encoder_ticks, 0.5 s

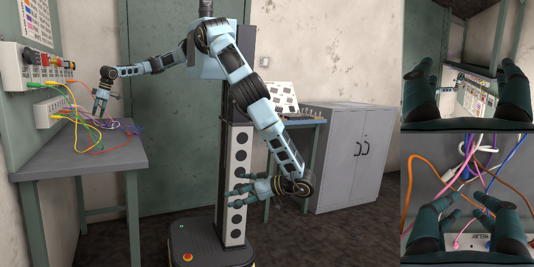R joints 64 47 -78 89 63 -67 -56, 571 -230 905, 31 5 -95, -17 98 0, 20, tips 19 -18 131, 19 18 131, -19 18 131, -19 -18 131. L joints -13 50 -118 43 67 98 -97, 3 365 724, 64 -67 -39, 68 72 -12, 112, tips 19 66 131, 19 -66 131, -19 -66 131, -19 66 131. Torso joints 760. Base. Camera 290 1053 1101, -20 -95 -24, -98 20 2
2780,2587,1158,3061,2762,1287,1408,20,19,-18,131,19,18,131,-19,18,131,-19,-18,131,1895,2621,706,2538,2805,3158,940,112,19,66,131,19,-66,131,-19,-66,131,-19,66,131,760,0,0,2048

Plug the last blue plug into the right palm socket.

2746,2578,1147,3040,2724,1331,1437,21,19,-18,131,19,19,132,-19,19,132,-19,-18,131,1895,2621,706,2538,2805,3158,940,112,19,66,131,19,-66,131,-19,-66,131,-19,66,131,760,0,0,2048
